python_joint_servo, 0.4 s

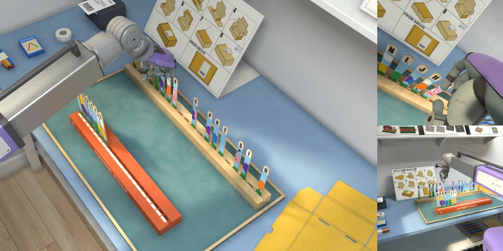R joints -22 100 216 -7 -68 15, 778 294 176, -7 0 -100, 99 15 -7, 4, tips 17 31 104, 18 64 105, 6 36 87, -8 31 78, -18 32 70. Torso joints 523. Base. Camera 464 -601 1101, 27 58 -77, 92 -38 4
arm.servo_j([-0.389, 1.745, 0.216, -0.127, -1.183, 0.257])
arm.gripper.move(0.004)
arm.move_thumb(0.017, 0.031, 0.104)
arm.move_index(0.018, 0.064, 0.105)
arm.move_middle(0.006, 0.036, 0.087)
arm.move_ring(-0.008, 0.031, 0.078)
arm.move_little(-0.018, 0.032, 0.070)
torso.move(0.523)
base.move(0.000, 0.000, 0.000)

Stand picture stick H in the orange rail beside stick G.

arm.servo_j([-0.384, 1.721, 0.254, -0.121, -1.149, 0.259])
arm.move_middle(0.006, 0.037, 0.086)
arm.move_ring(-0.009, 0.031, 0.077)
arm.move_little(-0.018, 0.033, 0.071)
